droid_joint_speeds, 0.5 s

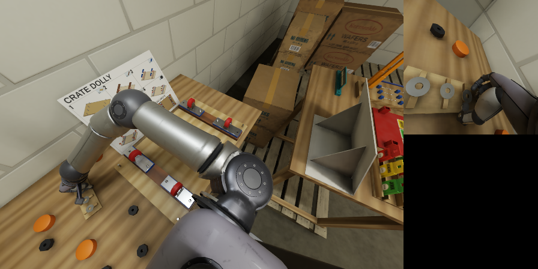R joints 105 1 45 79 -94 -19 45, 541 132 15, 0 0 -100, 71 70 0, 20, tips 13 17 90, 14 62 91, 5 37 62, -8 34 56. Torso joints 735. Base. Head -54 57. Camera 92 -57 594, 31 -44 -84, -81 -58 0

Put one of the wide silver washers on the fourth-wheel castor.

[0.00, 0.00, 0.00, 0.01, -0.01, 0.00, 0.02, 0.83, 0.002, 0.010, 0.000, 0.000, -0.008, 0.000, 0.000, 0.000, 0.000, 0.000, 0.000, 0.000, 0.000, 0.000, 0.000, 0.000, 0.00, 0.00]
